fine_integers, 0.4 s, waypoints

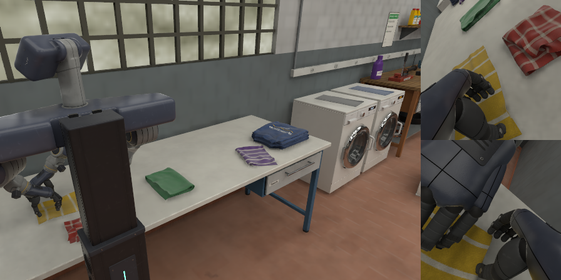R 525 106 837, 0 3 -100, 0 100 3, 55, tips 15 12 125, 21 82 125, 4 82 125, -13 83 122, -28 84 109. L 408 106 839, 0 -3 -100, 1 100 -3, 54, tips 15 -12 125, 21 -81 125, 4 -82 125, -12 -83 122, -28 -84 109. Base. Camera -818 187 1611, 72 -57 -40, -62 -79 0
52465,10640,83711,-2,31371,394,5452,1518,1236,12478,2078,8184,12534,410,8191,12534,-1262,8250,12156,-2775,8400,10924,40837,10576,83919,90,31412,-429,5417,1500,-1227,12458,2099,-8109,12543,415,-8179,12531,-1218,-8265,12179,-2781,-8403,10906,0,0,0

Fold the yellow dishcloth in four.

52433,10610,81644,-7,31402,391,5467,1508,1239,12481,2084,8219,12532,408,8225,12529,-1267,8277,12154,-2778,8404,10922,41195,10420,81662,74,31412,-425,5453,1507,-1206,12457,2100,-8039,12545,413,-8183,12527,-1221,-8256,12177,-2783,-8407,10903,1,-2,0
